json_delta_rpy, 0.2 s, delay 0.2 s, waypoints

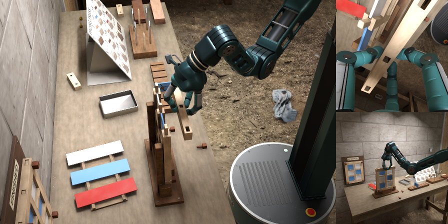R 548 317 1116, 12 0 -99, -99 -7 -12, 22, tips 0 -26 152, 14 8 151, -14 8 151. Base. Camera 662 1165 1926, -6 -72 -70, -100 9 -2

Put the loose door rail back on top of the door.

{"arm": {"position": {"x": 49.9, "y": -21.3, "z": 36.2}, "rotation": {"roll": 0.4, "pitch": 2.0, "yaw": -0.2}, "grip": 0.05, "thumb": {"thumb_x": 0.0, "thumb_y": 10.9, "thumb_z": -4.0}, "index": {"index_x": -1.1, "index_y": -7.1, "index_z": -2.0}, "middle": {"middle_x": 1.1, "middle_y": -7.1, "middle_z": -1.9}}, "base": {"forward": -0.4, "left": 0.0, "turn_left": 0.0}}
